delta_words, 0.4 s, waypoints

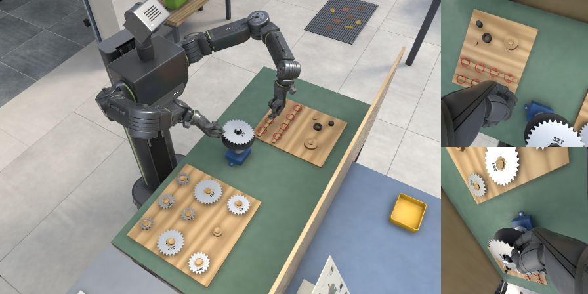R -30 1072 950, 99 -7 -9, 6 100 -5, 0, tips 16 51 94, 17 64 106, 2 64 105, -8 27 57, -17 28 51. L 149 1062 1016, -71 57 -41, -50 -82 -28, 0, tips 20 -62 87, 18 -69 106, 3 -70 105, -8 -27 57, -17 -29 51. Base. Camera 1259, -3 78 63, 100 4 0

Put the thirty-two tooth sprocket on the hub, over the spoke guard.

R left 2 away 2 tipright 3 close 1t500506496i500492499m500495498r500500501l501500500 L left 1 tipnear 1 open 1t501499500i500501500m500499499r500500500l500500500 B500500500
